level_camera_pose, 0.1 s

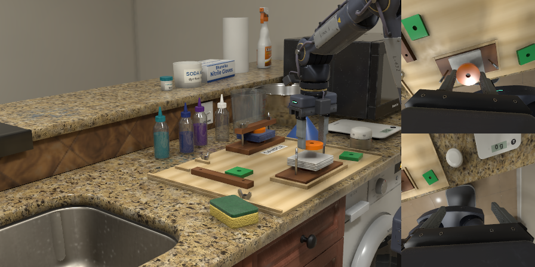R 584 222 1417, 0 100 0, 79 0 61, 110. L 268 340 1241, 0 100 0, 88 0 48, 54. Base. Camera 1347, -1 24 97, 100 2 0
R646556604500600500579500561110 L567585560500600500588500548054 B500500500

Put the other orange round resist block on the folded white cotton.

L567588560500600500587500548044
